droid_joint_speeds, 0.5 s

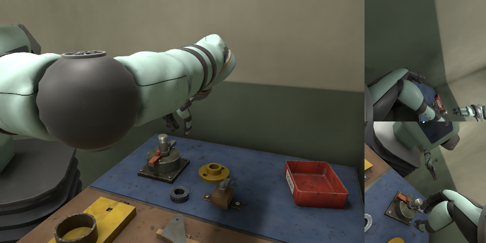R joints 84 59 -70 99 149 -77 -58, 457 -86 138, 14 16 -98, -57 82 6, 25, tips 13 21 104, 20 58 105, 5 58 105. L joints -58 8 -1 141 -54 39 158, 220 210 104, 55 -78 31, -84 -49 24, 81, tips 13 10 103, 18 -89 104, 3 -90 105. Torso joints 233. Camera 361 -676 394, 16 92 -37, 98 -18 -3

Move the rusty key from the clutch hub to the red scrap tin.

[-0.22, 0.13, 0.06, 0.49, -0.17, 0.08, -0.43, 0.67, 0.000, -0.008, 0.001, 0.001, 0.004, 0.001, 0.000, 0.006, 0.001, 0.00, 0.00, 0.00, 0.01, 0.00, -0.01, 0.01, 0.00, 0.000, 0.000, 0.000, 0.000, 0.000, 0.000, 0.000, 0.000, 0.000, -0.003]
